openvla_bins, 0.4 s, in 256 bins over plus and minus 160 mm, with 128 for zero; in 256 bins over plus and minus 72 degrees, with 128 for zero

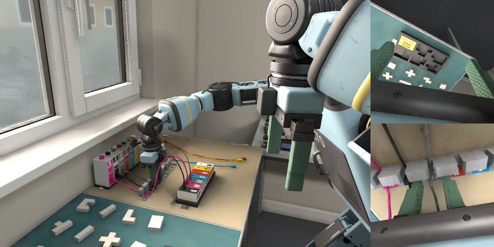R -103 204 991, 9 95 30, 30 -31 90, 30. L 150 59 421, -2 95 31, -7 31 -95, 110. Base. Camera 526, 1 -95 -31

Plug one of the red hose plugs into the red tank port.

107 80 127 131 123 139 68 128 128 128 128 128 128 255 128 128 128
